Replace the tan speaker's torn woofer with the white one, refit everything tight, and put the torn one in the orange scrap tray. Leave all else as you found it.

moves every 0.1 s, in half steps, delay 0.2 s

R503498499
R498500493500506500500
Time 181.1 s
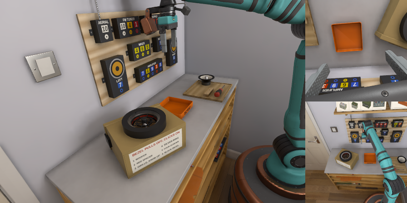C527 R516535438500600500456500410110

R494504483500514500500
R485512462500528500500
R477520439500542500500
R466528416500558500500
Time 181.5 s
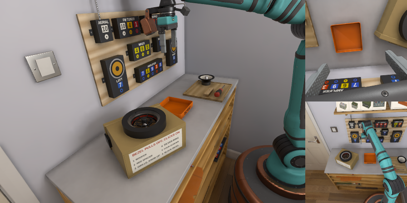C527 R515535436500600500453500412110

R460534400500572500500
R454538387500582500500
R451538380499586502500
R449540377499588502500
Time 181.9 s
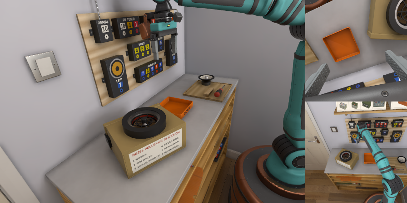C527 R508541421501600500423501436110

R450540375499590502500
R449542377500590500500
R449542377500590500500
R451542378498590499500
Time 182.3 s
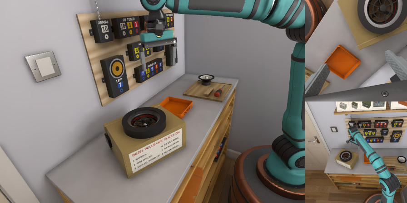C527 R501547404500600501404500473110

R451542378497590501500
R453538385497586501500
R457534395499578502500
R465528413500562500500
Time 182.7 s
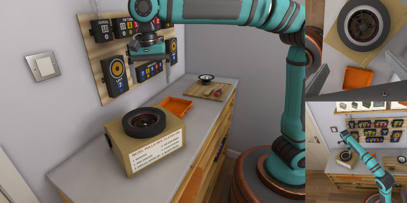C527 R493554384500600500403500523110

R476520435500548500500
R484512457498530499500
hold
hold
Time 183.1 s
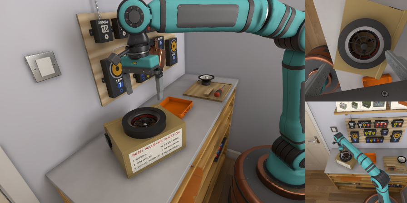C527 R487559371500600501416500554110

R501498498499502502500
hold
hold
R504500501500500500460
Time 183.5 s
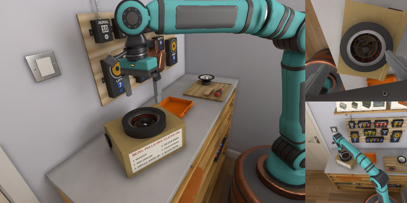C527 R486559369500600500418500558110

R511514500500500500460
R520532497500500500460
R533560492500502500460
R543578489500502500467
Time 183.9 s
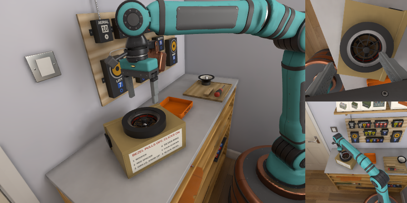C527 R487561368500600500418500558076

R543580489
R536568490
R524542494
hold
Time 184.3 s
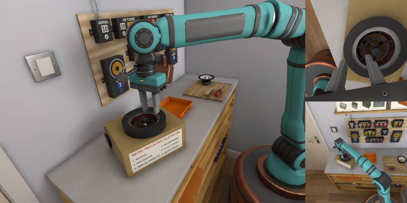C527 R492572367500600500419500559036

hold
hold
hold
hold
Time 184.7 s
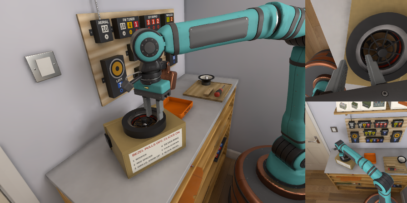C527 R494577366500600500419500559036

hold
hold
R506496502
R506494502
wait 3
R513504501
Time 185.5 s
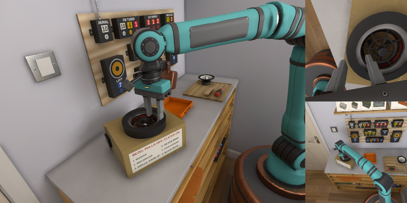C527 R495576366500600500419500559036

R521510502500498500500
R523524501
R521532502
R513540501
R508536501
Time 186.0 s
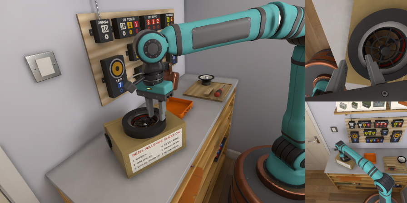C527 R496578366500600500419500558036

R504526501
hold
hold
hold
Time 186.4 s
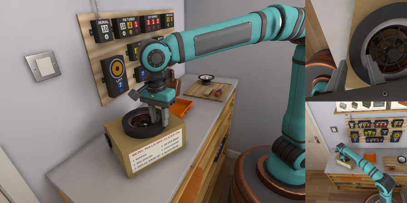C527 R498584366500600500418500558036

R504498501500500500494
hold
hold
R502498501499500502494
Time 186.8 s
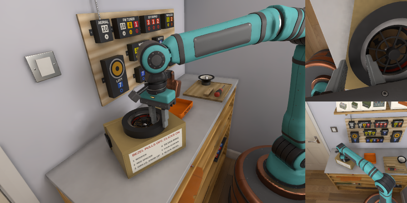C527 R498585367500600500418500558034

hold
R502496501500500500494
hold
R502496501500500500494
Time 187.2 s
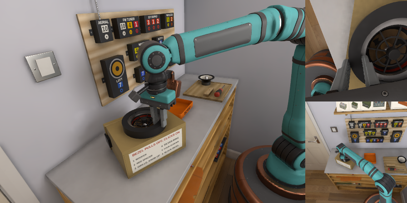C527 R498585367500600500418500558024

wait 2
R502490501
R502482501
R502474501
R504470501
R502474501
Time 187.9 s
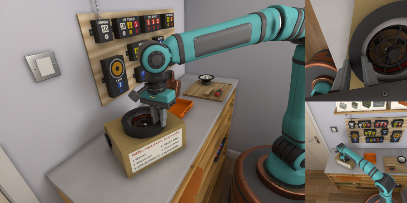C527 R498584367500600500419500558021

R504474501
hold
hold
R502494501
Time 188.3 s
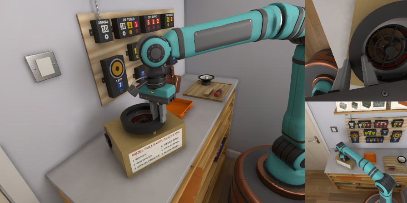C527 R498580367500600500418500558021

hold
hold
R502482501
R498468499
R483460495500496500500
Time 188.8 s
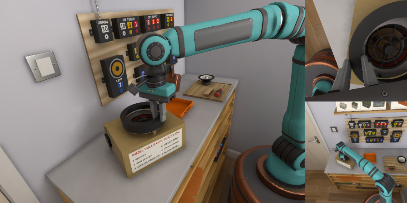C527 R498579367500600500418500558021

R461460491500490500500
R425468483500482500500
R395472478499476502500
R371478473499470502500
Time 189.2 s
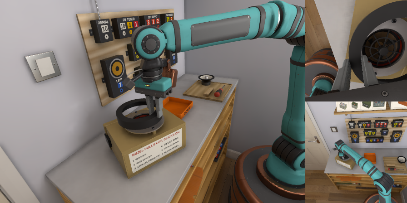C527 R494574366500600500417500555021

R361482471499468502500
R357484470499468502500
R357486470500468500500
R362500469499468502500
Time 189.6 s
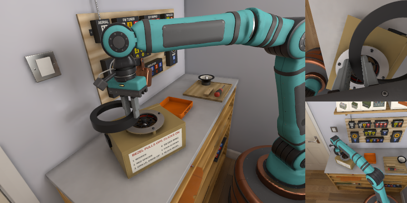C527 R474571361500600500409500541021

R367520472499470502500
R385552474499472502500
R403580479499476502500
R421608482499482502500
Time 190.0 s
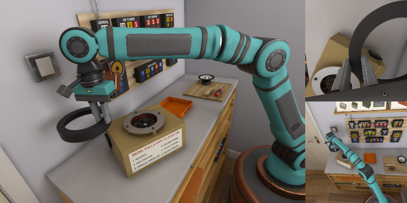C527 R451572356500600500403500525021

R437624486501486503500
R446634490502488501500
R452636490500488500500
R464628492
